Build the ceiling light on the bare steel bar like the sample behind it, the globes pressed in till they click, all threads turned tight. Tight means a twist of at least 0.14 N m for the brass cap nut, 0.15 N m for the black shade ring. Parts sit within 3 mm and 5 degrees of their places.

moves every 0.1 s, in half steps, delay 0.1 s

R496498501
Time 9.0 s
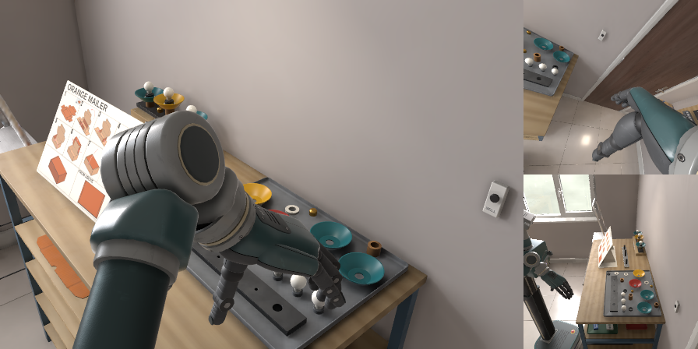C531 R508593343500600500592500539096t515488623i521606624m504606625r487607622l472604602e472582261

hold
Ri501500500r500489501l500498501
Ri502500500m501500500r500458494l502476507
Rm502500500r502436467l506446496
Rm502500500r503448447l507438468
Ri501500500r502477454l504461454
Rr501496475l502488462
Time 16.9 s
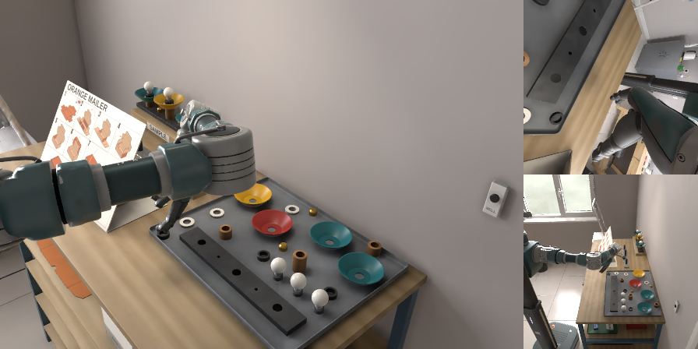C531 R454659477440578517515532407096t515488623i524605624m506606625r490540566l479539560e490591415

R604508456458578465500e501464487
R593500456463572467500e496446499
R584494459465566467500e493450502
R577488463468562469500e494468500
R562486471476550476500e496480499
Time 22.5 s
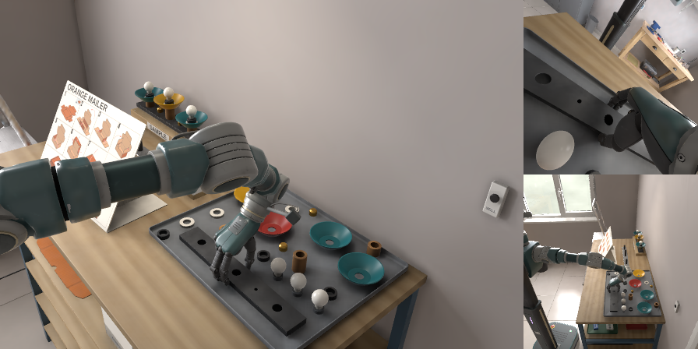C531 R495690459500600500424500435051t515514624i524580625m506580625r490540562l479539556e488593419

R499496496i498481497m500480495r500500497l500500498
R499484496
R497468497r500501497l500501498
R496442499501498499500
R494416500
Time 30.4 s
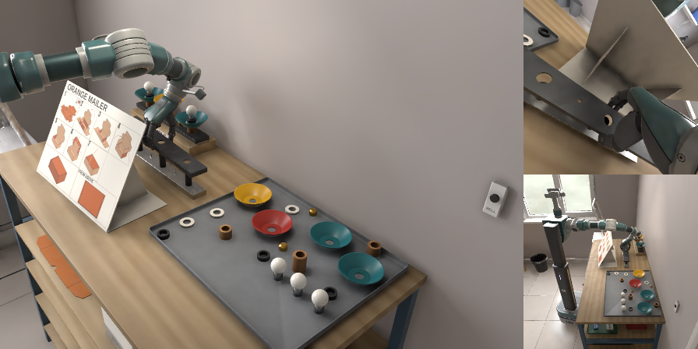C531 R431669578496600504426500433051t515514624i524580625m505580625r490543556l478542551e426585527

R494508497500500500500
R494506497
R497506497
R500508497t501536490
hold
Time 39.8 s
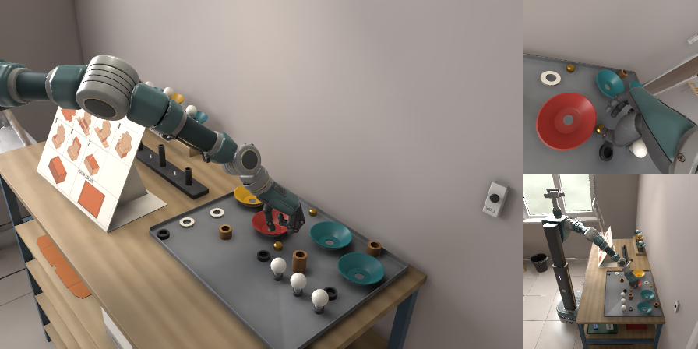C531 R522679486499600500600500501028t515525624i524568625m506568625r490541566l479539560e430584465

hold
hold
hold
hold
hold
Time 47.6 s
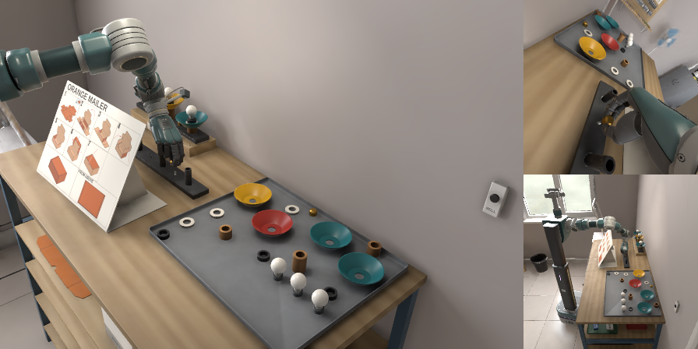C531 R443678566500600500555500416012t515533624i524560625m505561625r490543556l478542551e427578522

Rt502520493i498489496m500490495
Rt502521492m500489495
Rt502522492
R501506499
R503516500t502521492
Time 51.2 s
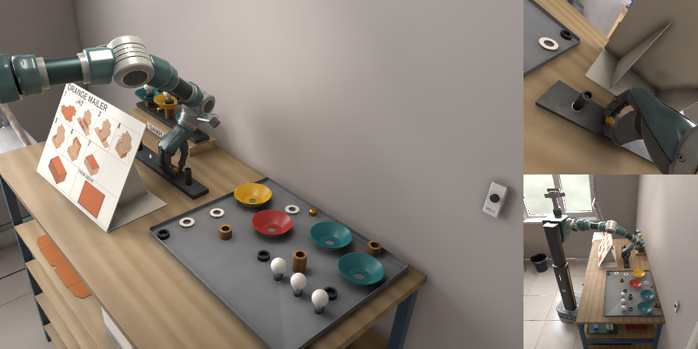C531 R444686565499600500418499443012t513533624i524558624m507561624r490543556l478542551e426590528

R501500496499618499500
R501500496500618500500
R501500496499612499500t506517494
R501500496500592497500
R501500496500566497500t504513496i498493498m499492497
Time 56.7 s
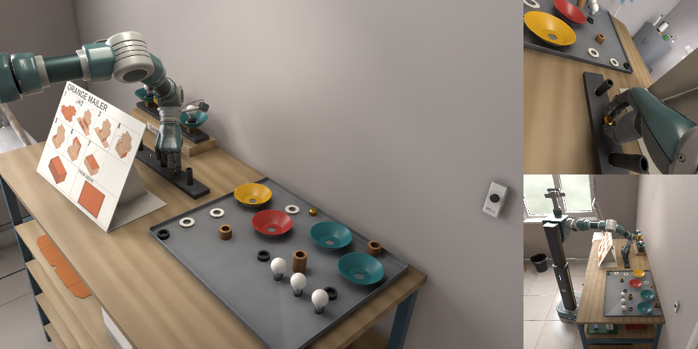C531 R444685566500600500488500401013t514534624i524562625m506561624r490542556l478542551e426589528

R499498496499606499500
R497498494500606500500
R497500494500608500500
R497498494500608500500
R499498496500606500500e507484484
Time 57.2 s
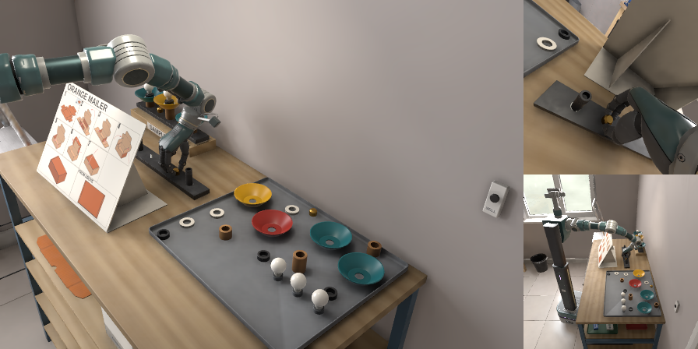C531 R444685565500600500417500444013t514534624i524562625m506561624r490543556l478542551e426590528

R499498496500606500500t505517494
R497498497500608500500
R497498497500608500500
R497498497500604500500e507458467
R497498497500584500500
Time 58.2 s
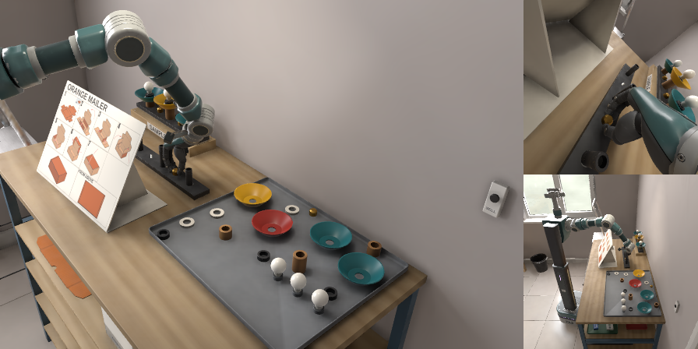C531 R444685565500600500425500566015t515532624i524563625m506562624r490543556l478542551e428573517

Rt500498500i500502500m500503500
Rt500494500i500505500m500506500r500499501l500499501
R497498500r500499502
Rt501495500m501504501r500500505l501498505
Rr500499504l501499503
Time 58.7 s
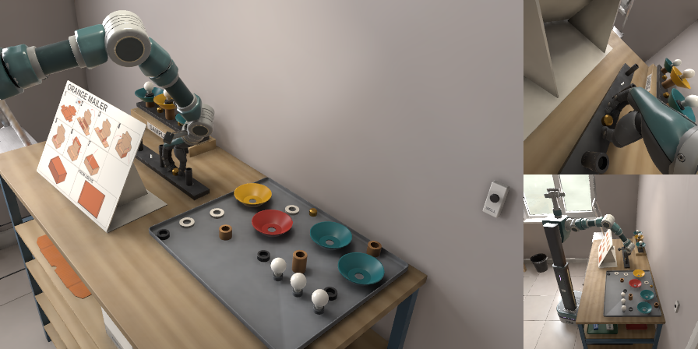C531 R444685565500600500425500567028t515526624i524569625m506568624r490542558l478541553e428573517

Rr500499507l501499506
hold
R499498499500496500500r500499505l501499504
R499498499500480500500r500500502l500500502
R497500500500460500500
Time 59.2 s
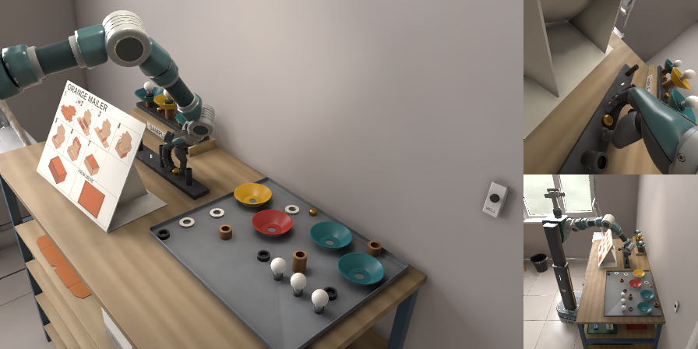C531 R444685565500600500424500565029t515525624i524569625m506569625r490540565l479539559e428573517

R497500500500432500500
R497500500500408500500
R497500500500398500500
R497498500500396500500
R496498499500396500500
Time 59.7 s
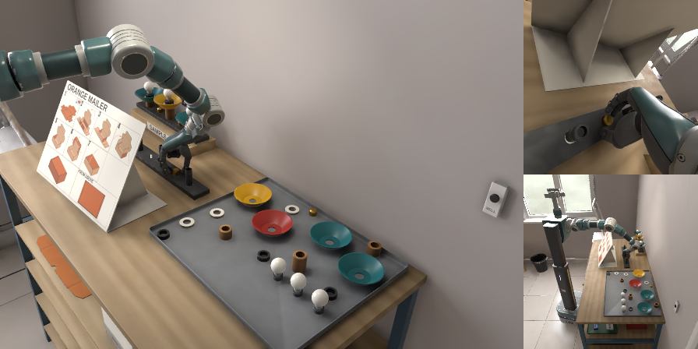C531 R444685565500600500400500497029t515525624i524569625m507569625r490540566l478539560e427583524

R497498497500396500500
R497500497500394500500
R499498499500394500500
R497498500500396500500
R497500497500396500500
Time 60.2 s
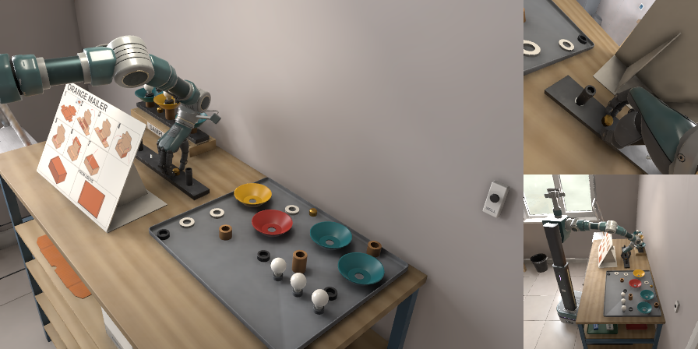C531 R444685565500600500445500416029t515525624i524569625m507569625r490540566l478539560e425590529

R497500497501396499500
R499498499501396499500
R499498496500396500500e507480481
R499498496500396500500
R499498499503396500500
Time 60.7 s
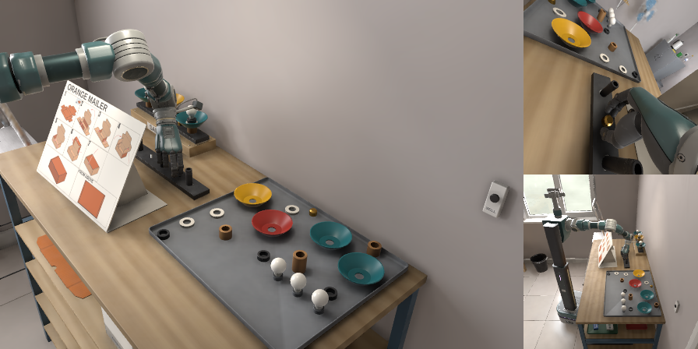C531 R444685565499600500536500407029t515525624i524569625m507569625r490540566l478539560e426586526

R499498496501400499500t500501500i500499500m500498500
R499498496500420500500i499500500m500499500
R499498496500444500500t500507499i499497500m500496499r500500499l501500499
R499500499500470500500t500502500i500498500m500498500r500500501l501500500
Rt500505499i500498500m500497499r500500499l501500499
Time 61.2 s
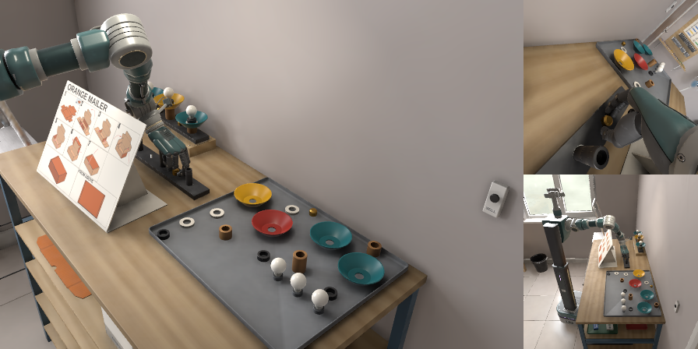C531 R444685565500600500589500454024t515528623i523567625m507567625r490540565l479539559e427576521

Rt500498501m500500501r500500501l500500501
Rt500502500i500499500m500499500r501500500l500499500
Rt501508498i500496499m500496499r500500497l500500498
R499498499t501516495i499492498m499492497r500500497
R501498499t501516495i499492498m499492497r500500497l501501497
Rt501515495r500500497l501501497
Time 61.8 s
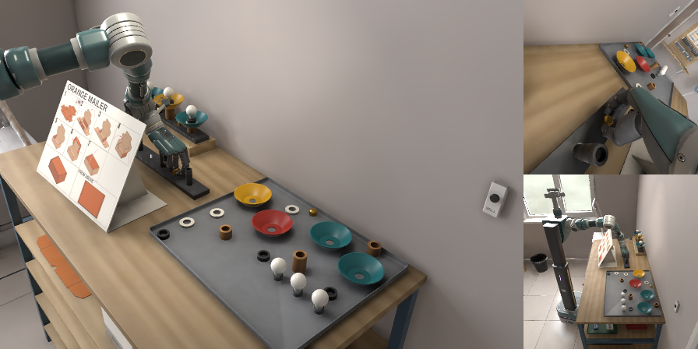C531 R443685565500600500590500456015t516533623i523563624m506563624r490540563l479539557e427576521

R500498497501504499500m500493498
R500498497501520499500t501516495i500495499r500500497l500500498
R501498499500542500500i500494499r500500497l500500498
R501498499500572500500m500492497l500500498
R501498499499596499500t502517495r500501497l500501498
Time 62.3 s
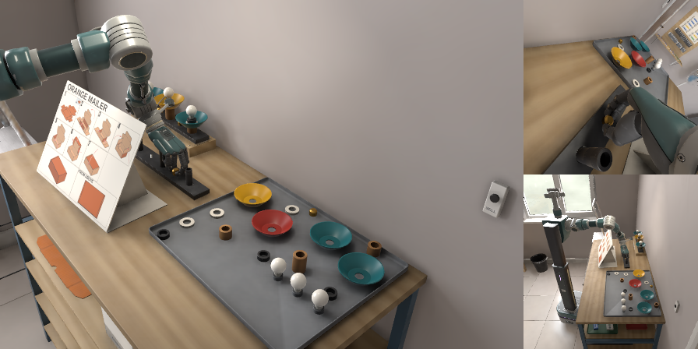C531 R444685565500600500582500443014t515533623i524561624m506562624r490540560l479540554e427578522

R501498499499608499500
R500498497500610500500
R500498497500610500500t504517494i499494498m499491496r499501499l500501499
R500498497500610500500
R500500497500610500500
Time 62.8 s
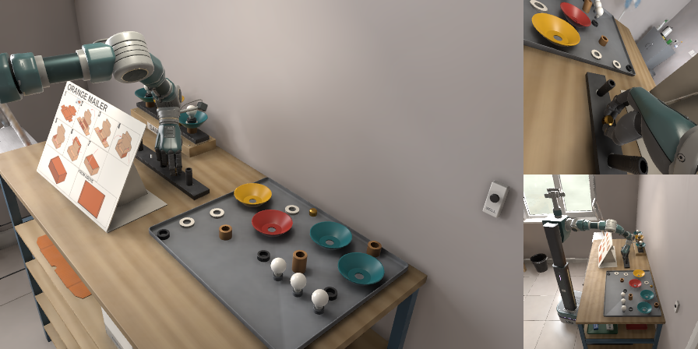C531 R444685565500600500503500400013t514533623i524561625m506562625r490541557l478541552e426588528

R500498497500610500500r500501499
R499498496499610499500
R499498496499610499500
R499498496500608500500
R499498496501608499500
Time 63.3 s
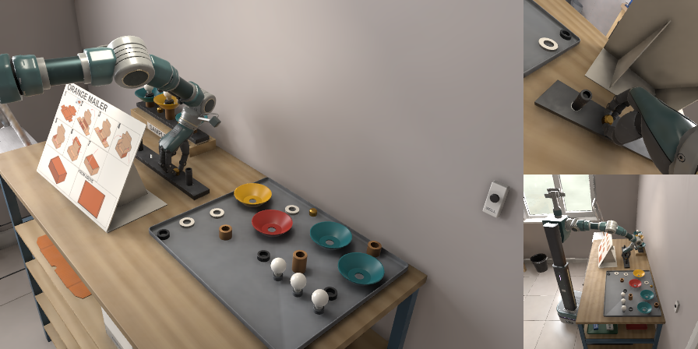C531 R444685565500600499412500452012t515534623i524561625m505561624r490543556l478542551e426589527

R497498497501610499500i498492497m501492497r500501500e511466472
R497498497500610500500
R497498497500610500500
R497498497499606499500
R496498499499584499500
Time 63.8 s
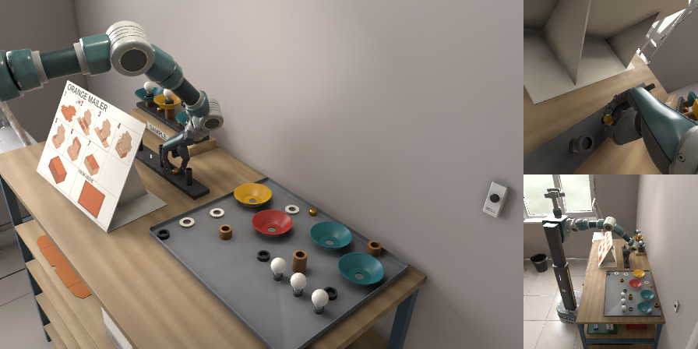C531 R444685565500600500407500538013t515534623i524562625m506561624r490543556l478542551e428578520

R496498499500558500500t503512496i498494498m500494498
R497498500500530500500t501504499i499498500m500498500
Rt500499500i500501500m500501500
Rt500499500i500501500
Rt500499500i500502500m500502500
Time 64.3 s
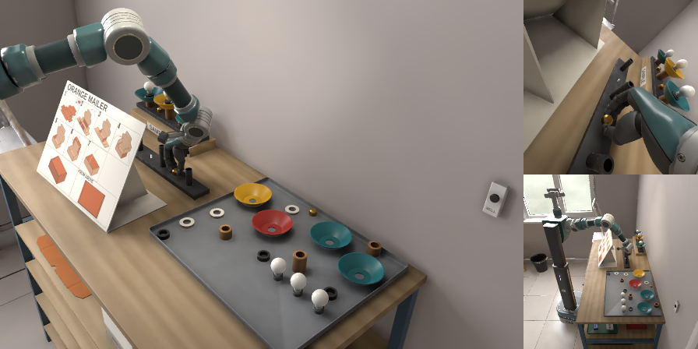C531 R444685565500600500435500576016t515532624i524563625m506562625r490543556l478542551e428571515

Rt500498500i500502500m500503500
Rt500495500i500505500m500506500r500499501l500499501
Rt500494500r500500503l500500503
Rr500499504l500499504
Rt500497501m500502501r500497505
Rr500498506l501498504
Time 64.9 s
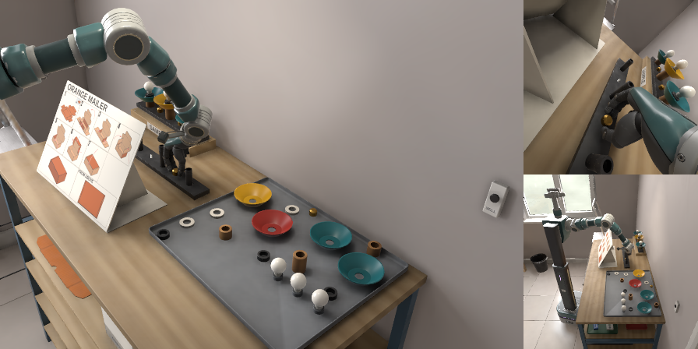C531 R444685565500600500434500575028t515525624i524568625m506568624r490542559l478541554e428571515

Rr500500504
R497498497500498500500i499501500r500501503l501499503
R497498497500482500500r500500502
R497500500501460499500l500500502
R499500501503430500500
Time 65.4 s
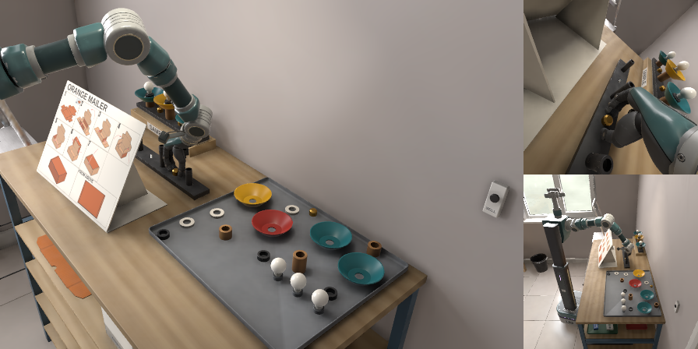C531 R444685565500600500428500569030t515524625i524569625m506569625r490541565l479539559e428573517

R497500500501408501500
R497500500500398500500
R497500500500396500500
R499498499500394500500
R497498497500394500500
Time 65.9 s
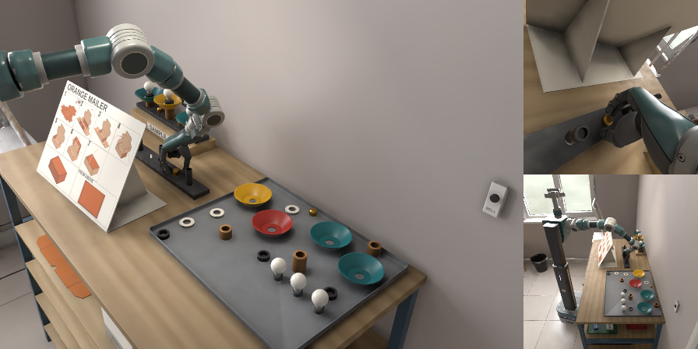C531 R444685565500600501400500500030t515524625i523569625m506569625r490541566l478539560e427584524

R497498497499396499500
R497500497500396500500
R496500499500396500500
R496500499500394500500
R499498499501394499500
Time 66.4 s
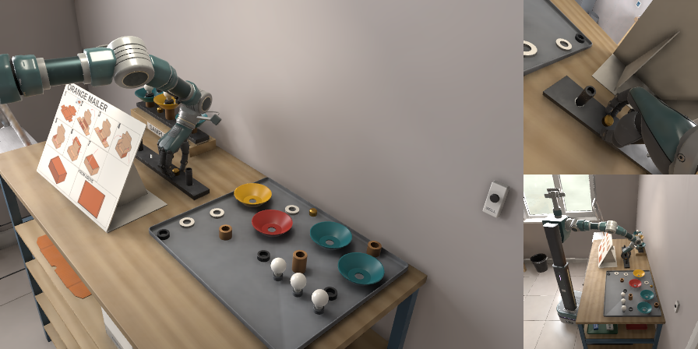C531 R444685565499600500450500413030t515524625i523569625m506569625r490541566l478539560e425591529

R499498499501396499500
R499498499501396499500
R500498497501396499500e507476481
R499498496500396500500
R497498497500400500500t500503500i500499501m500497500
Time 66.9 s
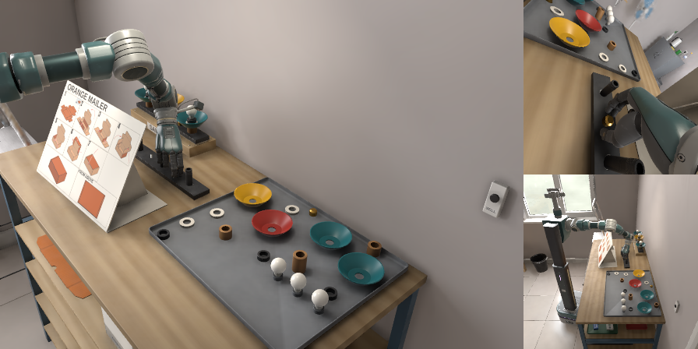C531 R444685565500600500534500406030t515524625i523569625m506569625r490541566l478539560e426585526

R499498496500418500500t500503499i500501500m500499499
R497498497500444500500t501510498i500497500m500496499r500500499l500500499
R499500499500472500500t500501500i500499500m500499500r500500501l501500500
Rt500506499i500496499m500497499r500500499l500500499
Rt501511497i499493498m500494498r500500497l500500497
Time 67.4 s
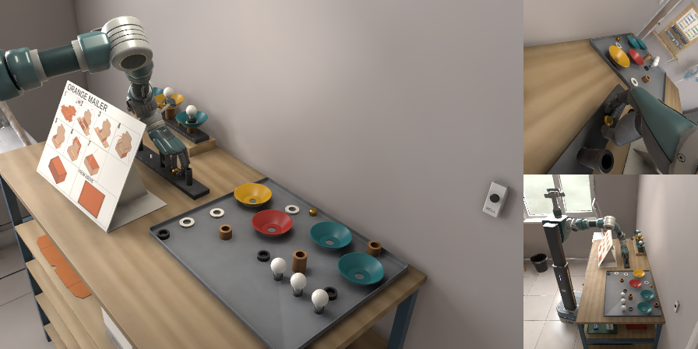C531 R444685565500600499583500445022t516530624i523568625m506566625r490541565l479539559e427578522

R500498497501500499500t501518495i499490498m500491497l501500497
Rt500496501i500501501m500502501r500500502l500500501
Rt499493502m500504502r500500502l500500502
Rt499499500i501502500m500502501r500500503
R499498496t500510497i500497499m500496499r500500499l500500499
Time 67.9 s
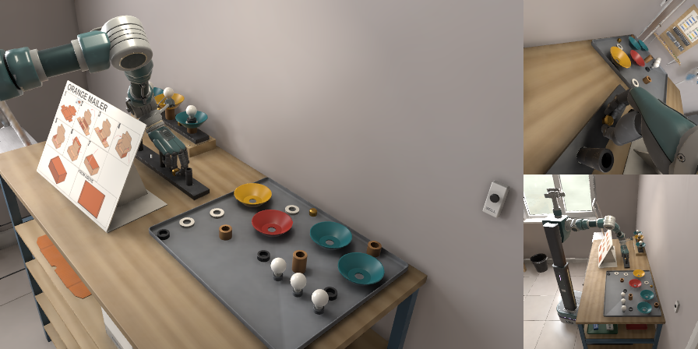C531 R444685565500600500584499445022t515528625i523565625m506566625r490540565l478539559e427577522

R499498496t502519494i499492498m500491497r500500497l501500497
R500498494t502520494i499492498m499491497
R503498494500504500500r500500497
R503498494500522500500i499494498r500500497l501501498
R501498496500544500500l500501498
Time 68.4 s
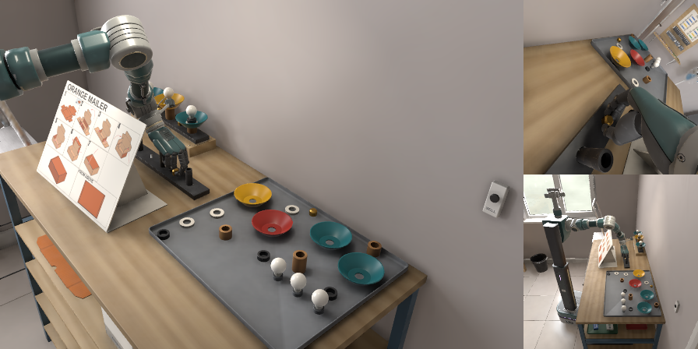C531 R444685565500600500583500445014t515533624i523562624m506561624r490540562l479539556e427577522

R500498497500576500500r500500497l500500498
R501498499499602499500r500500497l500500498
R500498497499614499500
R500498497500616500500
R500498497500616500500r499501498l500501498
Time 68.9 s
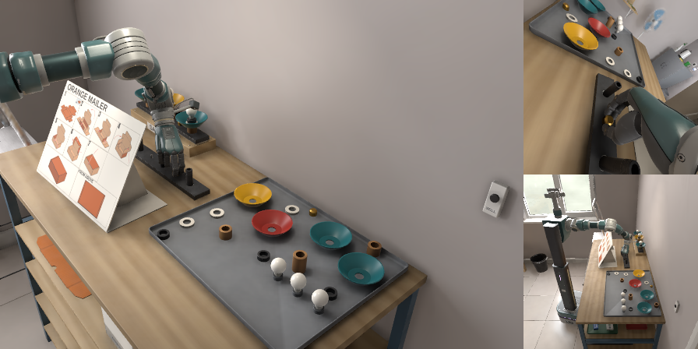C531 R444685565500600500517500401014t515533624i523562624m505562624r491540558l479540553e426588527

R499498496500616500500t502518494i499493498m500492497
R499498496499618499500
R499498496500618500500r500502499l500501499
R497498497500616500500
R497498497500616500500
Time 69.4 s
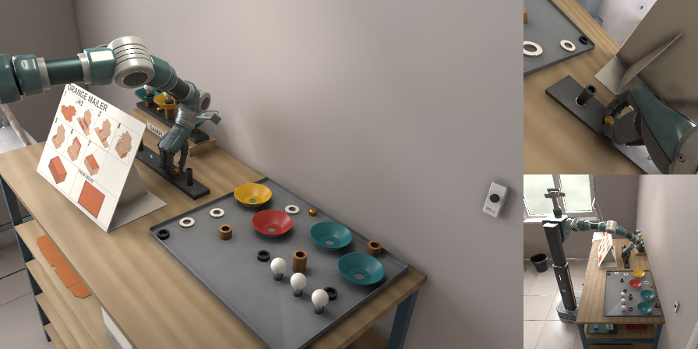C531 R444685565500600500430500429014t514533624i523561624m506562624r490541556l478541551e426590528

R497498497500616500500
R497498497500616500500e508462472
R496498499500616500500
R497498500500612500500
R497498500500590500500
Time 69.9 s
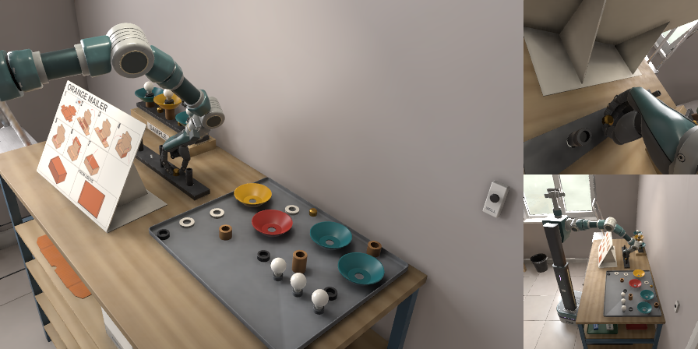C531 R444686564500600499403500525013t514533624i523561624m506562624r490543556l478542550e427580522

R497498500501562499500t502513496i499495499m500494498
R497498500501532499500t501504499i500498500m500498499
Rt500499500i500501500m500501500
Rt500499500m500501500
Rt500498500i500502500m500502500
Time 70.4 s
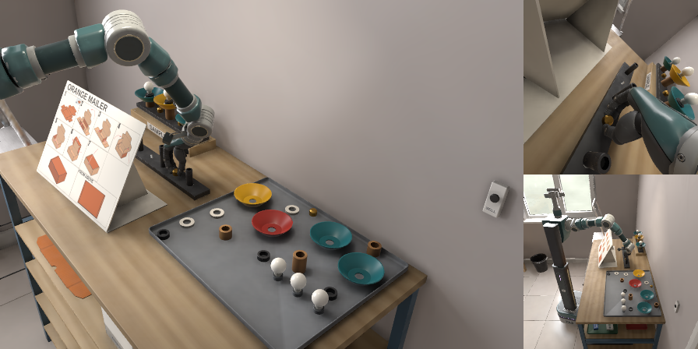C531 R444685564500600500427500568015t514532624i524562625m505563625r490543556l478542550e428573517

Rt500498500i500502500m500502500
R497498500t500495500i500505500m500504500r500499502l500499501
Rt501494500i500505500m500504500r500497503l501497503
Rr500498506l500499504
Rm501502500r500499504l500499503
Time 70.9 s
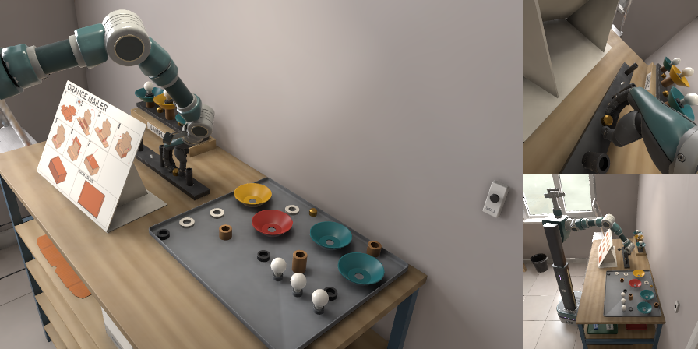C531 R444685565500600500427500568025t514527624i524567625m506567625r490541557l478541552e428573517

Rr500500503l500500506
Ri500500501r500500502l501499504
R499498499500496500500r500500502l501500504
R499498499500480500500r500500502
R497500500500460500500m500500501r500500502l500500501
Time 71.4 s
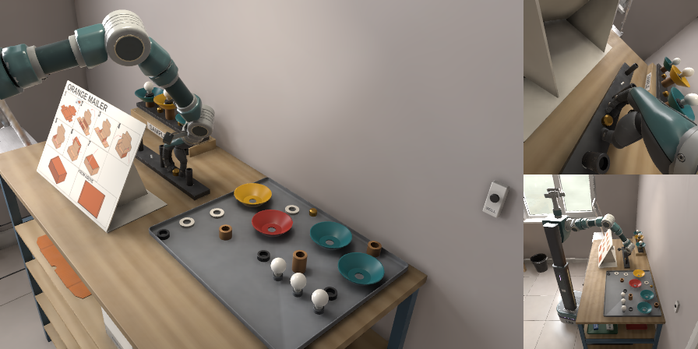C531 R444685564500600500426500567030t515525624i524569626m506569625r490540563l479539558e428573517

R497500500500430500500r500500502
R497500500500406500500r500500502
R497498500500396500500
R497498500500394500500
R497498497500394500500
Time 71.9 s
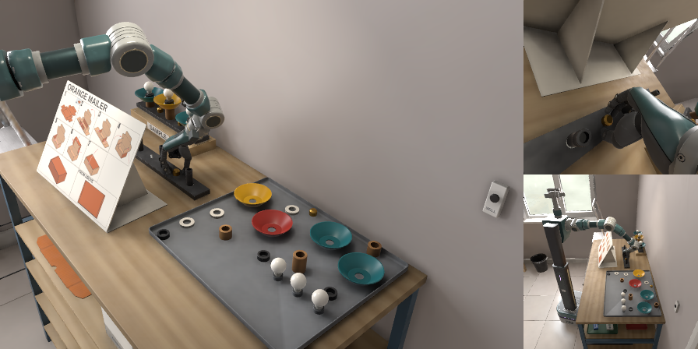C531 R444685565500600500400500507030t515524624i524569626m507569626r490540566l478539559e427582524

R497500497500394500500
R497500497500394500500
R497500497500394500500
R497498497500394500500
R497498500500392500500
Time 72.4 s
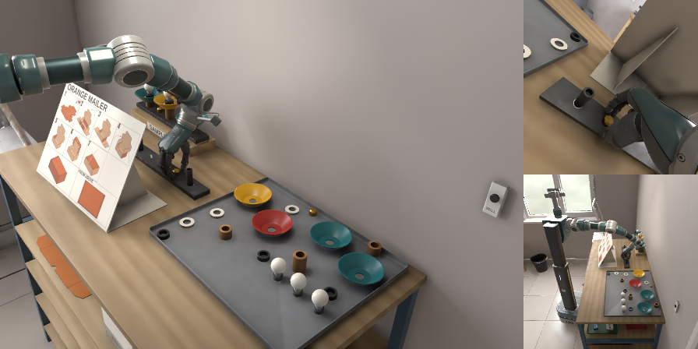C531 R444685565500600500438500422030t515524624i524569626m507569626r490540566l478539559e425590529

R499498499501392499500
R497498497501394499500
R499498496501394499500e507476481
R500500497500394500500
R500498497500394500500
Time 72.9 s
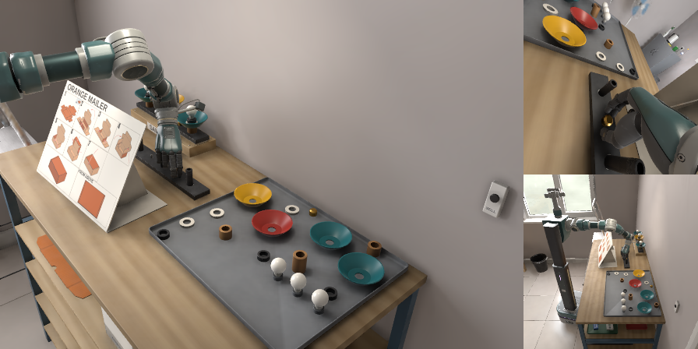C531 R444685565500600500530500405030t515524624i524569626m507569626r490540566l478539559e426585526

R500498494500398500500t500502501i500497500m500497500
R497498497501418501500t500502500i500497499m500498499
R497498497501444499500t501508498i499494498m500495498r500500499l500500499
R499498499501472499500t500502500i500499500m500499500r499500500l501500500
R499500499500490500500t500507498i500497499m500496499r500500499l500500499
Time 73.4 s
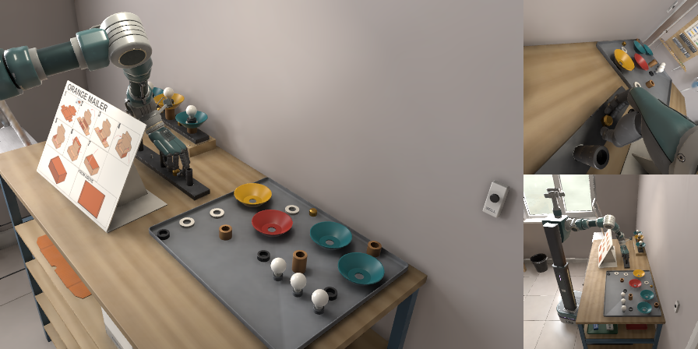C531 R444685565500600500590500456024t515527624i523565625m506566625r490540566l478539559e427575521

Rt501512497i500494499m499494498r500500497l501500498
Rt500498501i500501501m500501501r500500501l500500501
Rt500495501i500503501m500500501
R501498499t500500501i500501500r500500502
R504498499t501511497i499494498m500494498r500501498l500500498
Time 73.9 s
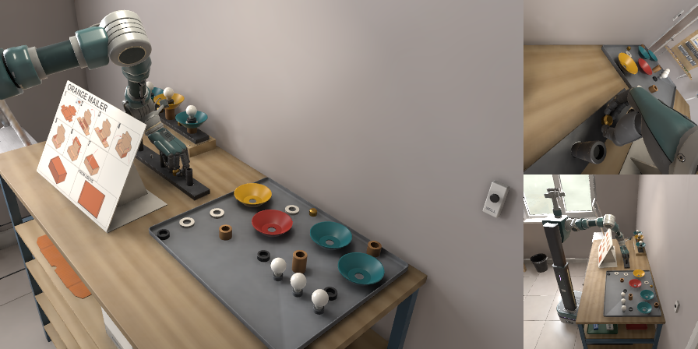C531 R444685565500600499592500460020t515530624i524565625m506564625r490540566l479539559e427574521

Rt502519494i499490497m500492496r500500497l501500497
R501498499501504499500t500499501i500497501m500497501r500500501l501500500
R501498499501520499500t501503500i500502501m500500501r500500502
R501498499500542500500t502511497i500499499m500497499r500501500l500501500
R500500500500572500500t503521493i499495497m499494496r500500497l500500497
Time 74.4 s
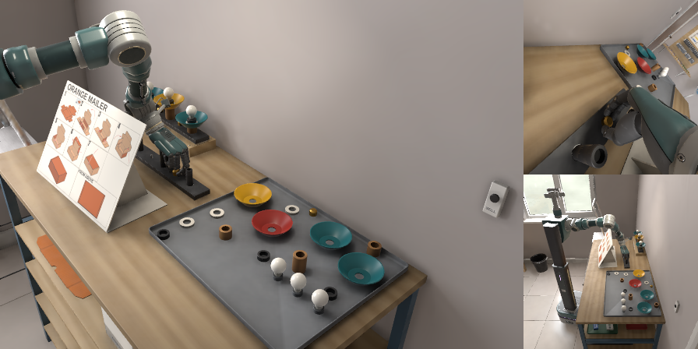C531 R444685565500600500589500454017t514529625i523561625m506561625r490540566l479539559e427575522

R500500500499596499500t503521493i499494498r500500497
R501500499499608499500i499493499m499492497r500500497l501500498
R500498497500610500500i499493498r500500497l501501498
R500498497500612500500m500491497l501501498
R500498497500612500500t504518494r500500497l500500498
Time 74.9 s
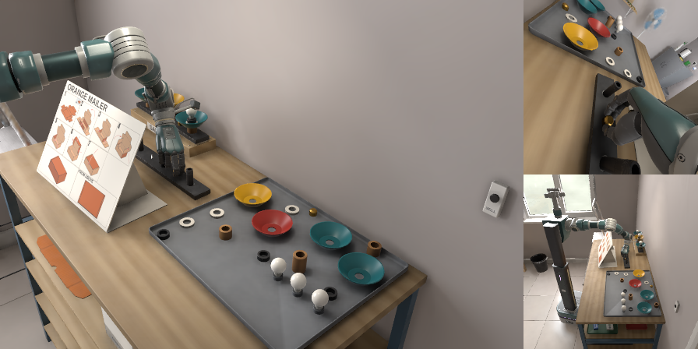C531 R445685565500600500527500404014t514532624i523561625m506561625r490540562l479540556e426585527

R499498499500610500500l500500498
R497498497499610499500
R499500496500610500500r500501498l500501498
R500500497500610500500
R500498497500610500500
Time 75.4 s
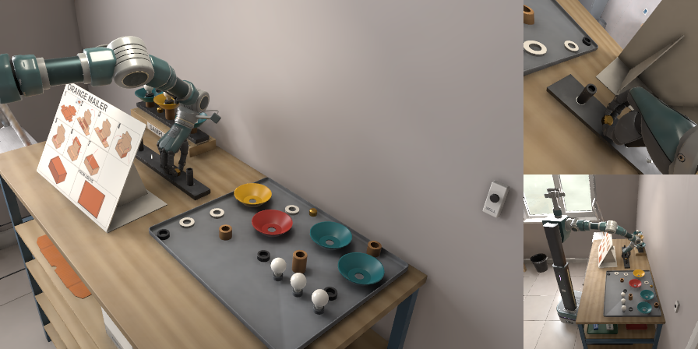C531 R445685565500600500427500432013t515533624i523562625m506560625r490541558l479541552e426590528

R499498499500610500500r499501498l500501499
R497498497500610500500e508468477
R497498497500610500500
R497498497500610500500
R497498497499606499500e505452463
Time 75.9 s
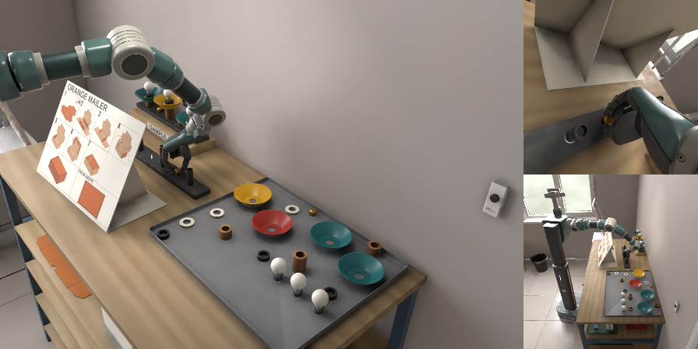C531 R445686565500600500401500515013t516533624i523562625m506560625r490542556l478542551e427582524

R497498497500586497500
R497498497501560499500t501513496i499494498m500494497r500501500
R497498500500530500500t500505499i500498499m500498499
Rt500499500i500501500m500501500r500499500
Rt500499500i500501500m500501500r500499500
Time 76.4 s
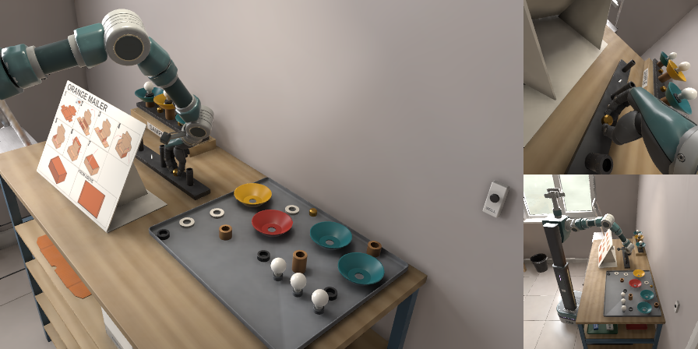C531 R445685564500600499432500573014t516532624i523562625m506561625r490542556l478542551e428572516

Rt500498500i500502500m500502500
Rt500498500i500503500m500502500
Rt500495500i500505500m500506500r500500501l500499501
Rt500495500m500506500r500499502
Rr500499505l501498505
Rl501499504
